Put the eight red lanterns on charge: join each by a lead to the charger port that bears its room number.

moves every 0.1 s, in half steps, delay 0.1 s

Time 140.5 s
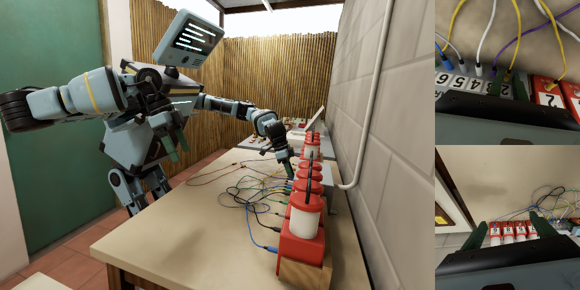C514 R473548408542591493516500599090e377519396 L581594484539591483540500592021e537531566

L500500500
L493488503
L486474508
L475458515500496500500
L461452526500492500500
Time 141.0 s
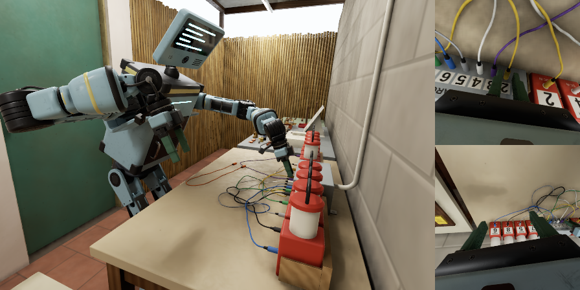C514 R473548408542591493516500599090e377519396 L580591485539591483539500592021e537530568

L447462545500476500500e512472542
L438482565500460500500
L430494577500452500500
L428500581500448500500
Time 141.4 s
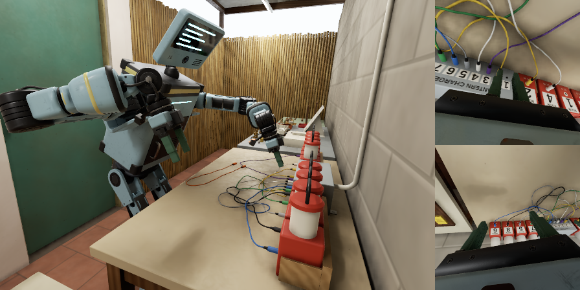C514 R473548408542591493515500599090e377519396 L569584494542590490524500597021e540525577

L427502582502446501500e503504534
L427502582502446501500e501502529
L427500582502446501500e501506526
L426502581502446501500e501500526
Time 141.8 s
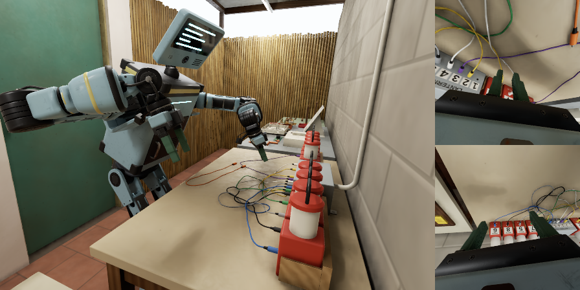C514 R473548408542591493515500599090e377519396 L554583511542590505486501599021e540526585

L426502581502448501500e502474520
L426500581501448498500e502464520
L423502582502446501500e502464520
L425506579502448501500e502466520
